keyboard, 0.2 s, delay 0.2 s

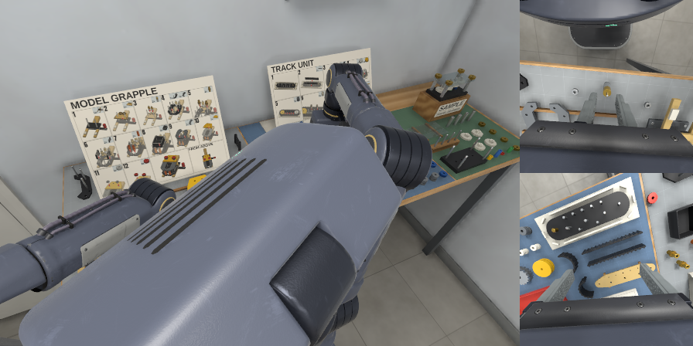R 215 588 655, 0 100 0, -99 0 -14, 110. L -184 669 339, 0 100 0, -92 0 -40, 30. Base. Camera 749, 3 73 68, 100 -4 0

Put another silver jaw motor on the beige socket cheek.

L> a1 f21
